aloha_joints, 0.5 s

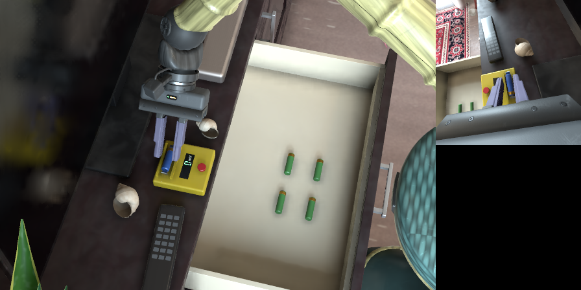R joints 25 62 13 88 -144 -50 -136, 587 -16 200, 0 64 -77, 100 0 0, 21. Torso joints 624. Camera 339 589 1302, 13 -50 -86, -97 -24 0
[0.434, 1.089, 0.222, 1.538, -2.516, -0.865, -2.376, 0.19, 0.624]

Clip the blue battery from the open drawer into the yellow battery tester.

[0.428, 1.093, 0.222, 1.538, -2.513, -0.859, -2.375, 0.00, 0.624]
